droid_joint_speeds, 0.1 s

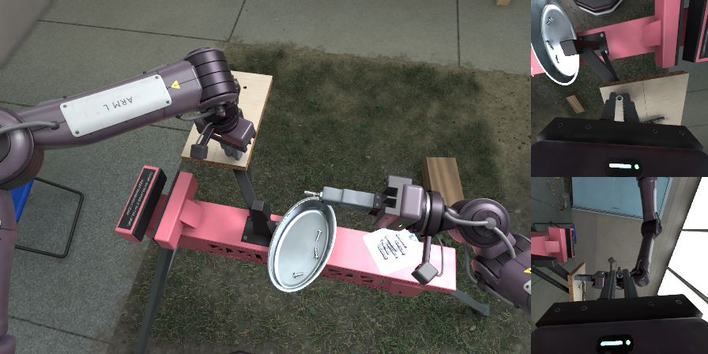R joints -38 132 -1 108 71 45 -168, 450 -141 369, 0 100 0, -23 0 97, 12. L joints 114 10 -121 69 -71 29 133, 600 76 204, 7 -2 -100, 27 96 0, 12. Torso joints 717. Camera 191 -131 878, 47 16 -87, 22 -97 -6

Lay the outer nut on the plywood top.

[-0.02, 0.00, 0.02, -0.02, 0.00, 0.00, 0.01, 1.00, -0.04, -0.02, -0.01, -0.04, 0.02, -0.01, -0.01, 1.00, -0.001]
